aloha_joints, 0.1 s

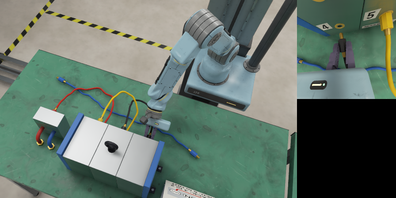R joints 22 37 -11 130 -32 -49 -147, 537 -192 58, 75 2 -66, 1 -100 -2, 17. Torso joints 522. Base. Camera 965 -96 1069, -51 -13 -85, -34 94 6
[0.378, 0.639, -0.191, 2.270, -0.551, -0.851, -2.564, 0.24, 0.522, 0.000, 0.000, 0.000]

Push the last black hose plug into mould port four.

[0.363, 0.651, -0.187, 2.243, -0.549, -0.831, -2.557, 0.00, 0.522, 0.000, 0.000, 0.000]
